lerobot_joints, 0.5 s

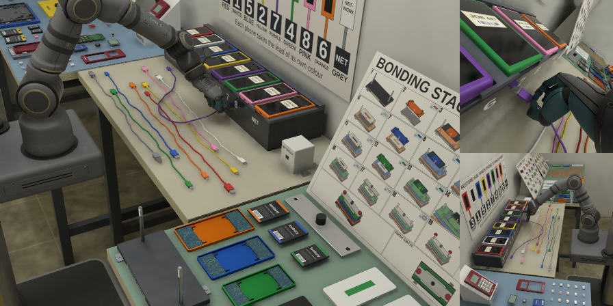R joints 23 22 24 109 -60 47 123, 519 -97 27, 23 8 -97, 19 -98 -4, 0, tips 15 31 91, 17 44 92, 5 37 59. Torso joints 474. Base. Camera -147 -1376 802, 41 74 -54, 88 -47 2
{"j1.pos": 22.8, "j2.pos": 21.7, "j3.pos": 24.1, "j4.pos": 108.9, "j5.pos": -60.1, "j6.pos": 47.1, "j7.pos": 123.4, "grip.pos": 0, "thumb_x.pos": 14.6, "thumb_y.pos": 31.0, "thumb_z.pos": 90.8, "index_x.pos": 16.7, "index_y.pos": 44.1, "index_z.pos": 92.3, "middle_x.pos": 5.4, "middle_y.pos": 36.5, "middle_z.pos": 59.4, "t1.pos": 474.4, "forward.pos": 0.0, "left.pos": 0.0, "turn_left.pos": 0.0}

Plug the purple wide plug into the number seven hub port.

{"j1.pos": 22.7, "j2.pos": 21.5, "j3.pos": 24.0, "j4.pos": 109.2, "j5.pos": -60.5, "j6.pos": 46.8, "j7.pos": 123.9, "grip.pos": 0, "thumb_x.pos": 16.0, "thumb_y.pos": 41.8, "thumb_z.pos": 84.9, "index_x.pos": 17.9, "index_y.pos": 34.1, "index_z.pos": 85.8, "middle_x.pos": 5.4, "middle_y.pos": 36.5, "middle_z.pos": 58.0, "t1.pos": 474.5, "forward.pos": -0.1, "left.pos": 0.0, "turn_left.pos": 0.0}
